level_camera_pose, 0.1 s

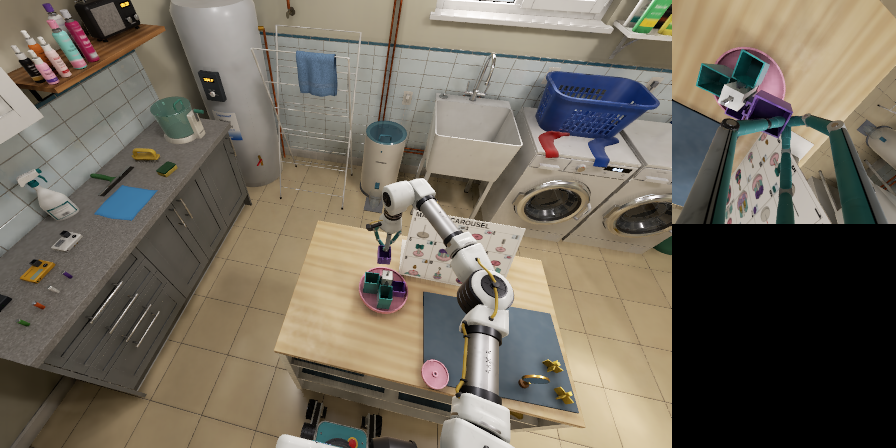R 195 908 609, 2 100 3, 15 -3 99, 0, tips 0 -4 198, 4 5 198, -3 6 197. Base. Camera 1110, 1 78 62, 100 -1 0
R549727402502600503515497599000t500500500i500500500m500500500 B500500500

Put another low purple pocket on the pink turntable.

R551727402501600503515497599073t500539478i456471467m543470468 B501498500
